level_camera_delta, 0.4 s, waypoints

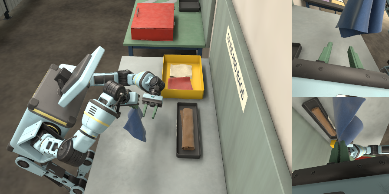R -75 924 1004, 35 83 43, -93 27 24, 3. L -14 1098 1117, -26 32 -91, -96 -2 26, 42. Base. Camera 1276, -2 65 76, 100 3 0

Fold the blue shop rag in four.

R498495500500499500497 L517510453484517505488 B500500500
